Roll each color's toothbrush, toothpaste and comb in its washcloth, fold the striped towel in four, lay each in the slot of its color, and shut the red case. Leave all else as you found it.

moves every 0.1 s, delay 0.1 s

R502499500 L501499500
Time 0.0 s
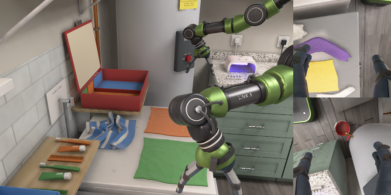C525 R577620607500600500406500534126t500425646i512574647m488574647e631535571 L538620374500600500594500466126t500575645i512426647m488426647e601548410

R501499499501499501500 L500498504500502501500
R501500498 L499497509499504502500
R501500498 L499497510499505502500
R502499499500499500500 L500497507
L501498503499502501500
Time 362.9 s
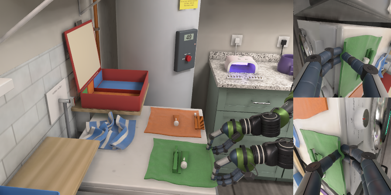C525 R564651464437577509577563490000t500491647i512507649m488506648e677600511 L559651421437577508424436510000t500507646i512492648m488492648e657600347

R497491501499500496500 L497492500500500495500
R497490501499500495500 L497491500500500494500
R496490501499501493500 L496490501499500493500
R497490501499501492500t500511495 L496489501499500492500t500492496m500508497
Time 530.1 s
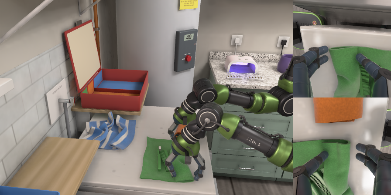C525 R538648471506600499599494486058t500462646i512537647m488537646e636607483 L532648422506600499401506514058t500538645i512463647m488463647e622606383

R504499499500500499500 L504499499
R508499499 L508499499
R511499498499499499500 L511499499
R512499498 L512499499
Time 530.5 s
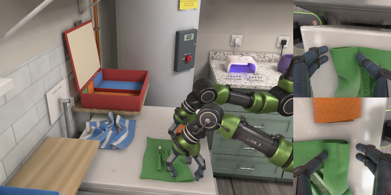C525 R539648471507600499599493486058t500462646i512537647m488537646e637607483 L533648422506600499401506514058t500538645i512463647m488463647e623607382

R512499499 L512499498
R512499499500500499500 L512499498
R512499499 L512500498
R512499498 L512500498
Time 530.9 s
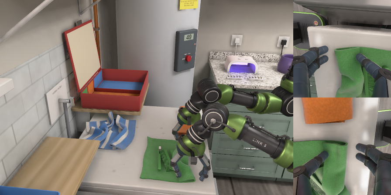C525 R543648470507600498599493487058t500462646i512537647m488537646e640607484 L537648422506600499401506514059t500538645i512463647m488463647e627607381

R513500498 L513499498
R513499498 L514499498
R514499498 L514500498
R514500498 L513500499
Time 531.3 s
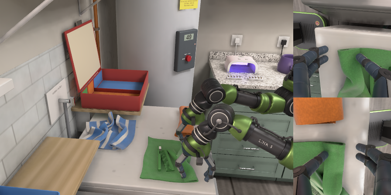C525 R547648470508600498599492487058t500462646i512537647m488537646e644608484 L541648421506600499401506513059t500538645i512463647m488463647e630608379

R514500498 L513500499
R513499498 L514500498
R514499498 L514499498
R514499498 L514500498
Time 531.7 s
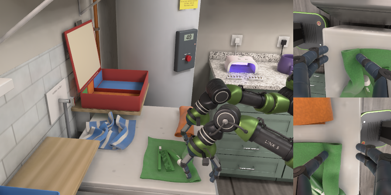C525 R552648469508600498599492487058t500462646i512537647m488537646e648608485 L545648421506600499401506514059t500538645i512463647m488463647e634608377

R514500498 L514499498
R514500499 L514499498
R514500499 L514500498
R514499498 L514500498
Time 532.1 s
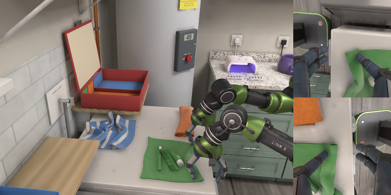C525 R556648469507600498599492487058t500462646i512537647m488537646e653608486 L550648420506600499401506514059t500538645i512463647m488463647e638608375

R514499498 L514500498
R514499498 L514500498
R514500498 L513499499
R514500498 L514499498
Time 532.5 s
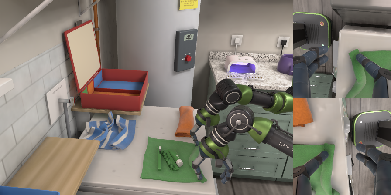C525 R561648468508600498599492487058t500462646i512537647m488537646e657608487 L555648419506600499401506513059t500538645i512463647m488463647e641608373

R514499498 L515499498
R515499498500500501500 L515499498
R514499498 L514499498500500501500
R512498498501500502500t500501500i500499500m500499500 L512499498t500499500i500501500m500501500
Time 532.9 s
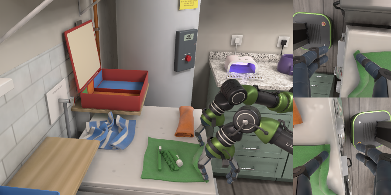C525 R566647467507600498599493487058t500462646i512537647m488537646e661607489 L560648419506600499401506514059t500538645i512463647m488463647e645607370

R507496499501500502500 L508497499501500502500
R503494499500500502500m500499500 L503495500501500502500
R498491499500500502500t500504500i500497500m500497500 L499490502501500503500t500496500i500503500m500503500
R495488499500500503500m500497500 L495487503500500503500t500497500i500503500
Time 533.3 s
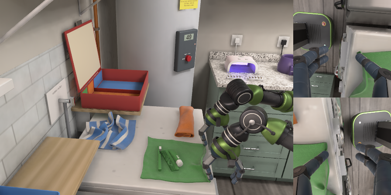C525 R568646467505600499599495487057t500462646i512536647m488536646e663607489 L562647418504600500401504514057t500538645i512463647m488463647e647607369

R490484499501500503500 L492483504500500503500
R488483500501500503500t500506499i500495500m500495500 L490483504500500503500t500494499i500505499m500505499
R490487500t500501500i500499500m500499500 L492487503t500498500i500502500m500502500
R495493500500500501500t500499500 Lt500501500
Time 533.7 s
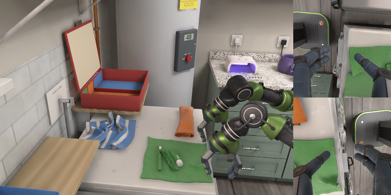C525 R564641467501600500599499487047t500468645i512532647m488532647e660607488 L559641420500600500401500514048t500532645i512468646m488468646e644607370

Li500499500m500499500
Lt500501500
hold
L500499501500499500500
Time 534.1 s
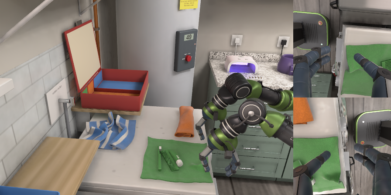C525 R563640467501600500599499487050t500466645i512533647m488533647e660607488 L558640420500600500401500514050t500534645i512467646m488467646e644607370

L491497508500497500500t500496500i500503500m500503500
L482496515500494500500t500498500i500502500m500502500
R501499500 L476495520500491500500t500497500i500503500m500503500
L474496521500491500500t500499500i500501500
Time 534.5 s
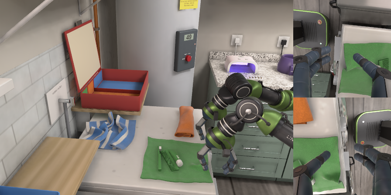C525 R563640467501600500599499487050t500466645i512533647m488533647e660607488 L554640423500600500400500509046t500532645i512469646m488469646e638608375

L475497521500491500500t500497500i500502500m500502500
L476498519500492501500t500500501i500500501m500500501
L477498517500492501500t500497500i500503500m500503500
L478499515501492500500t500499500i500501500m500501500
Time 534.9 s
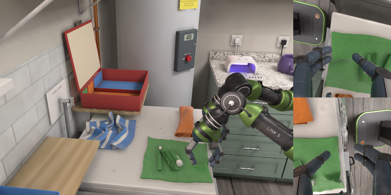C525 R563640467501600500599499487050t500466645i512533647m488533647e660607488 L545639430500600500400500498043t500530646i512470647m488470647e628607382

L477501514501492500500t500496499i500503499m500503499
L476503514500493500500t500499500i500501500m500501500
L476506513500493501500t500497499i500503499m500503499
L477508512500493501500t500500501i500502500m500502500
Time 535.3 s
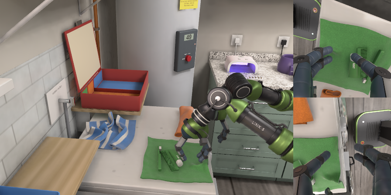C525 R563640467501600500599499487050t500466645i512533647m488533647e660607488 L536640435500600500401500489038t500528645i512472646m488472646e620606388

L482510510t500497500
L487510507500496500500t500501500i500499500m500499500
L493509503i500500501m500500501
L497508501t500501500
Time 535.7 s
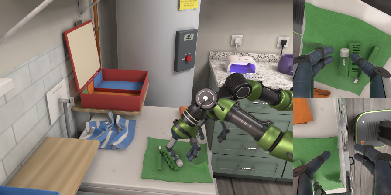C525 R563640467501600500599499487050t500466645i512533647m488533647e660607488 L530643439500600500401500483036t500526645i512474646m488474646e615604392

L500507500
L501507500
L501506500
L501504500
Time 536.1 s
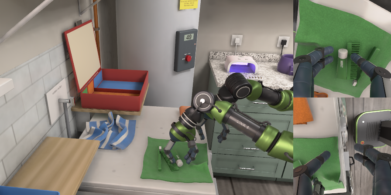C525 R563640467501600500599499487050t500466645i512533647m488533647e660607488 L529646439500600500402500482036t500527645i512474647m488474647e615604391

hold
hold
hold
L500500499t500502500i500499499m500499499
Lt500504500i500497499m500497499
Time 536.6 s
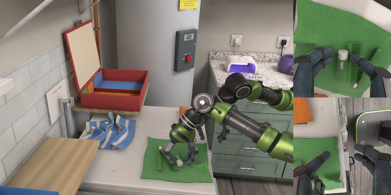C525 R563640467501600500599499487050t500466645i512533647m488533647e660607488 L529647439500600500402500482036t500527645i512474647m488474647e615604391

L498500499
L498499499t500504500i500496500m500496500
L497499499t500503500i500496500m500496500
L498500499t500504500i500495500m500495500
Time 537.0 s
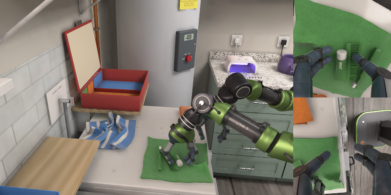C525 R563640467501600500599499487050t500466645i512533647m488533647e660607488 L528647439500600500402500482045t500532645i512470646m488470646e615604392

L497500499t500504500i500496500
L497500499t500504500i500496500m500496500
L497499499t500504500i500496500m500496500
L498500499t500504500i500496500m500495500
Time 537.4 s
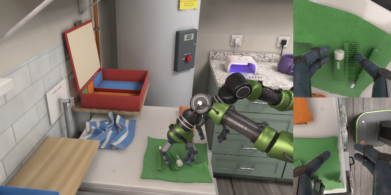C525 R563640467501600500599499487050t500466645i512533647m488533647e660607488 L527647439500600500402500482054t500537645i512465646m488465646e614604392

L498500499t500504500i500496500
L498500499t500504500i500496500m500496500
L498499499
L498499499
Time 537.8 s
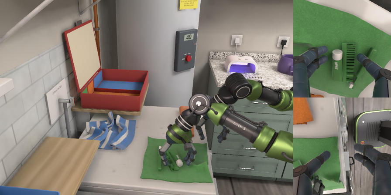C525 R563640467501600500599499487050t500466645i512533647m488533647e660607488 L526647439500600500402500482063t500541645i512461646m488461646e613604392

hold
hold
hold
L501497500500499502500
L501494501499499504500
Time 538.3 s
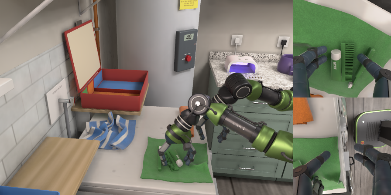C525 R563640467501600500599499487050t500466645i512533647m488533647e660607488 L526647438500600500402500482064t500541645i512460646m488460646e613603392

L502493502499498505500
L502494502
L502496502500499502500
L501498501500499501500t500499500i500501500m500501500
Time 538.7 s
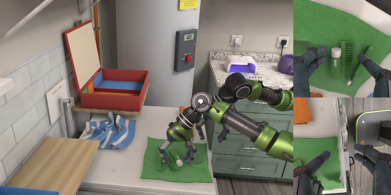C525 R563640467501600500599499487050t500466645i512533647m488533647e660607488 L526645439495600499402495480064t500541645i512460646m488460646e614604392

L501499502t500496500i500503500m500503500
L502499502500499500500
L503498503500499500500
L503498504t500495500i500504500m500504500
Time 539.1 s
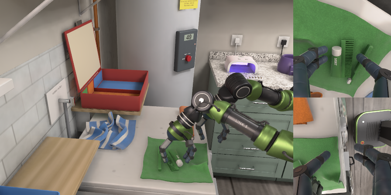C525 R563640467501600500599499487050t500466645i512533647m488533647e660607488 L526645440495600499402495479059t500538645i512463646m488462646e614604393

L503499504500499499500t500499500i500500501m500500501
L503499504t500496500i500503500m500503500
L503499504501499498500i500503500m500503500
L504499505501499498500t500491500i500509500m500509500
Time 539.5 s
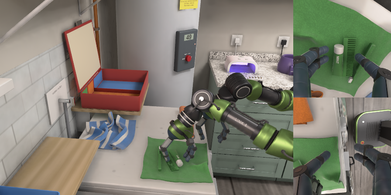C525 R563640467501600500599499487050t500466645i512533647m488533647e660607488 L527645441496600499402496478053t500535645i512465647m488465647e614603393

L504499505501499497500t500495500i500510500m500510500
L504499505t500495500i500505500m500505500
L503499503500500498500t500499500i500501500m500501500
Lt500496499i500502499m500502499
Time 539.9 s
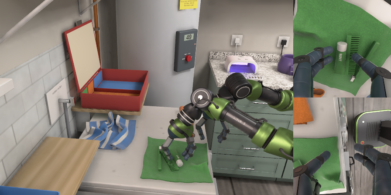C525 R563640467501600500599499487050t500466645i512533647m488533647e660607488 L528645443499600500403499477038t500528645i512473647m488473647e613603395

Lt500497500i500503500m500503500
Lt500498500i500502500m500502500
Lt500495499i500504499m500504499
L501500499500500501500t500499500i500501500m500501500
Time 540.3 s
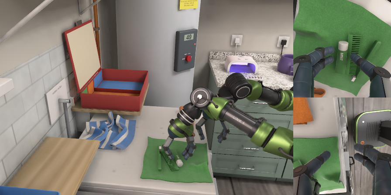C525 R563640467501600500599499487050t500466645i512533647m488533647e660607488 L528645444500600500403499478032t500525645i512476646m488476646e612603395

L502502500499500505500t500501500
L503504500498500510500t500502501i500499501m500499501
L504505500498500512500
L503505500498500513500
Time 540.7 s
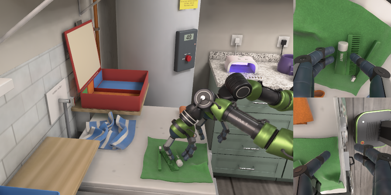C525 R563640467501600500599499487050t500466645i512533647m488533647e660607488 L528646444491600498403490478033t500525645i512476647m488475647e616604393

L503504500498500511500
L502503500498501510500m500501500
L502502499498500507500
L502502499499500505500
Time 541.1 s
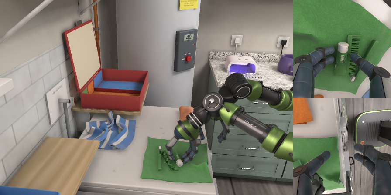C525 R563640467501600500599499487050t500466645i512533647m488533647e660607488 L529647444479598496405478479033t500526646i512475647m488476647e620605391

L501501500
hold
hold
Lt500496500i500505500m500504500
Lt500495500m500505500
